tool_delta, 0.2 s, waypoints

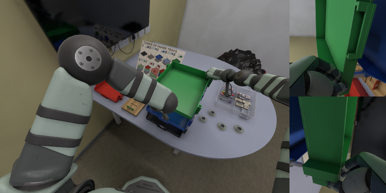R 393 426 534, 32 70 64, -82 -13 55, 0, tips 12 33 104, 20 42 105, 5 43 105, -9 36 47. L 34 452 394, -44 81 39, -55 10 -83, 0, tips 13 -34 103, 19 -43 104, 6 -44 106, -9 -36 47. Base. Camera 706, 0 75 66, 100 0 0

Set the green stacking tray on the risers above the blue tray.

R503499503500499500500t507535478i493481489m498482488r500500501 L503499501500500499500t504468480i497513494m497522484r500501500 B499500500
